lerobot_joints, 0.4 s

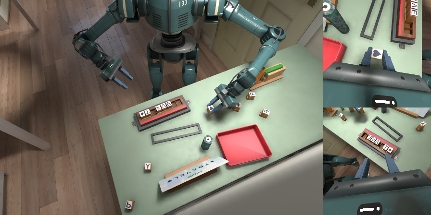R joints 48 54 -30 112 -84 83 -28, 453 -178 219, 19 64 -74, 96 -28 1, 45. L joints 55 62 -61 101 -83 58 -39, 498 224 91, 26 -57 -78, -92 -40 -1, 28. Torso joints 483. Base. Camera 951 71 884, -49 -10 -87, -9 99 -7
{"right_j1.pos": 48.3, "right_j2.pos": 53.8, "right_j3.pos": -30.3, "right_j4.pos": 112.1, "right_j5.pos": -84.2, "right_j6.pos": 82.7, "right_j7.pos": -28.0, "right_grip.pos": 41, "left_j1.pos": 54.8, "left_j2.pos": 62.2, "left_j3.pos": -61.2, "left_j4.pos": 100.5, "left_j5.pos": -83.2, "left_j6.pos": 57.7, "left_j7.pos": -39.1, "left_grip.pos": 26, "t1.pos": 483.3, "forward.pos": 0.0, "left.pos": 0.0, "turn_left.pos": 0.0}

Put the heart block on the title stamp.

{"right_j1.pos": 48.2, "right_j2.pos": 53.8, "right_j3.pos": -30.3, "right_j4.pos": 112.1, "right_j5.pos": -84.3, "right_j6.pos": 82.6, "right_j7.pos": -28.0, "right_grip.pos": 41, "left_j1.pos": 59.9, "left_j2.pos": 53.3, "left_j3.pos": -67.0, "left_j4.pos": 117.1, "left_j5.pos": -103.5, "left_j6.pos": 57.3, "left_j7.pos": -4.5, "left_grip.pos": 19, "t1.pos": 483.6, "forward.pos": 0.0, "left.pos": -0.2, "turn_left.pos": 0.0}
